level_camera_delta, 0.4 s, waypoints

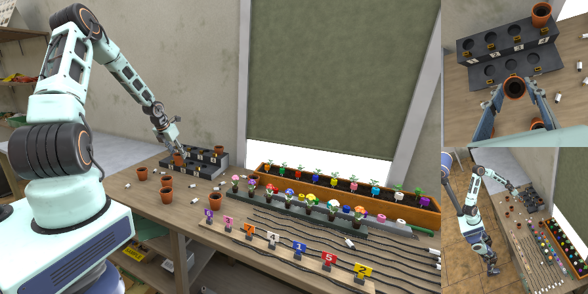R -214 393 967, 22 89 41, 87 1 -49, 51. Base. Camera 516, 0 35 94, 100 1 0

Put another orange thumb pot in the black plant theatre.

R538450634500500499497
